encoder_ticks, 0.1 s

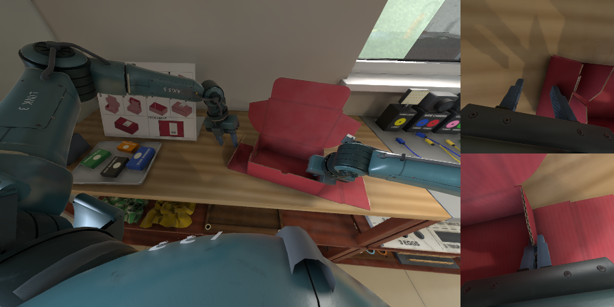R joints 91 39 -109 111 52 -67 85, 511 -142 18, 51 0 -86, -1 -100 0, 3. L joints 105 43 -119 95 -79 58 -133, 519 194 47, 14 -18 -97, -1 -98 19, 50. Torso joints 367. Base. Head 21 46. Camera 103 29 447, 65 25 -72, 35 -94 0
3078,2490,811,3308,2640,1288,3010,3,3238,2538,700,3125,1149,2704,534,50,367,0,0,2048,2282,2569

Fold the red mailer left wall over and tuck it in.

3069,2490,806,3302,2633,1301,3008,0,3261,2581,696,3184,1128,2624,570,54,366,0,0,2048,2282,2569
